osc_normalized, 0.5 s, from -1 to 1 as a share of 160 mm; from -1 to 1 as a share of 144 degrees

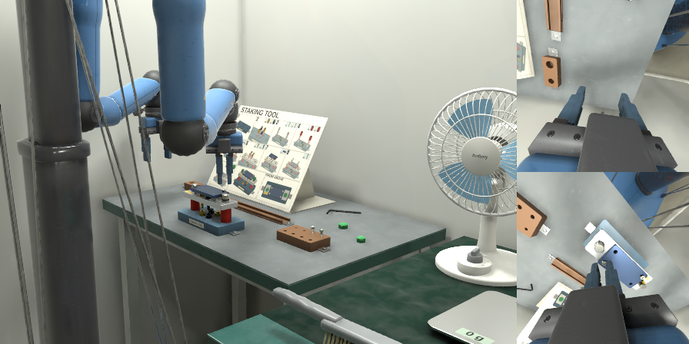R 321 -25 134, 0 0 -100, -80 60 0, 14. L 324 321 142, 0 0 -100, -100 0 0, 63. Base. Camera -602 -1268 511, 62 75 -23, 77 -64 0

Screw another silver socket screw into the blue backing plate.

[0.131, -0.340, 0.013, 0.001, -0.001, 0.344, 0.54, 0.000, 0.000, 0.000, 0.000, 0.000, 0.000, -0.34, 0.000, 0.000, 0.000]
